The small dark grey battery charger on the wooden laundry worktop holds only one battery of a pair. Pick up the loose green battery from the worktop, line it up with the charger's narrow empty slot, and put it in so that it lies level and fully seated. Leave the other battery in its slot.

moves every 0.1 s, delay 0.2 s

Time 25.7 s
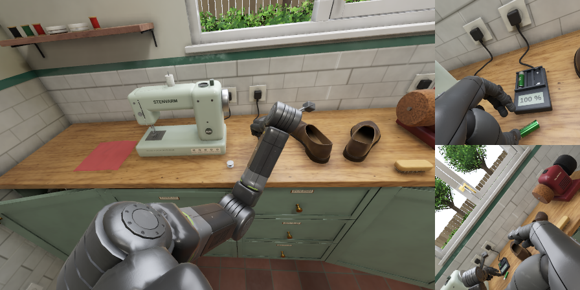C538 R595537268431505572572506569096t515488623i521606624m504606625r487607622l472604602e602595166 L540603386513597520535515407025t515473625i524433625m507433625r490460566l479461560e501615315

hold
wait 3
L502508503495498505500
L504516505490497510500
L506521505487496513500
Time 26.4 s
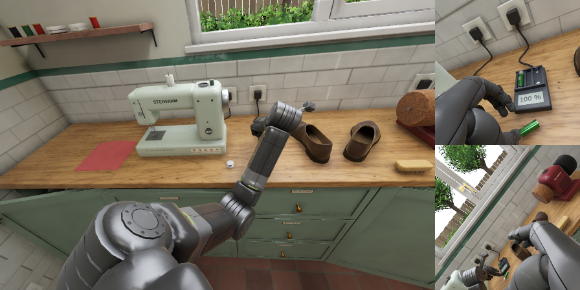C538 R595538268431505572572506569096t515488623i521606624m504606625r487607622l472604602e602595165 L540603386513597520535514407025t515473625i524433625m507433625r490460566l479461560e502614316

L505522504487496512500
L503520502491498508500
L500516500496499504500
L499509499
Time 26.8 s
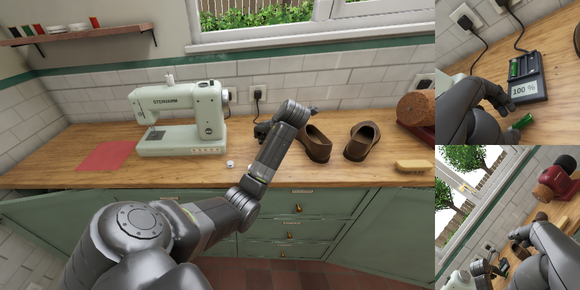C538 R595538268431505572572506569096t515488623i521606624m504606625r487607622l472604602e602595165 L542612388496600503538505408025t515473625i524433625m507433625r490460566l479461560e506609318

hold
hold
hold
L499501501t500494500i500504500m500505500
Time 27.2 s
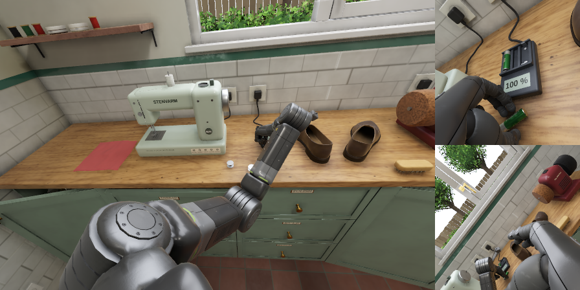C538 R595538268431505572572506569096t515488623i521606624m504606625r487607622l472604602e602595165 L542615388494600502538504408025t515473625i524433625m507433625r490460566l479461560e506609318

L499502501
L499502501i500505500m500505500
Lt501493499i500505500m500505500
Lt501493499i500505500m500505500
Li500505500m500505500
